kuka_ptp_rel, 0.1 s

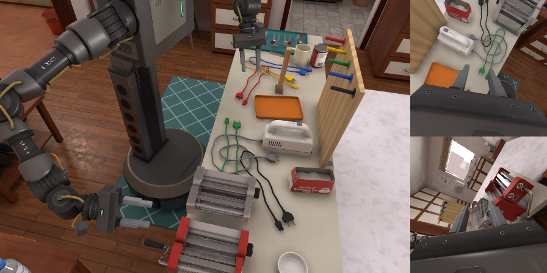R joints -58 78 20 86 28 37 -50, 459 -627 204, 91 40 -12, 18 -62 -76, 45. L joints 113 15 -101 123 -58 -10 -38, 477 -2 290, 34 -37 -86, -82 -57 -7, 42. Torso joints 743. Camera 759 -851 888, -33 58 -74, 87 49 0

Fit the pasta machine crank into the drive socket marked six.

END
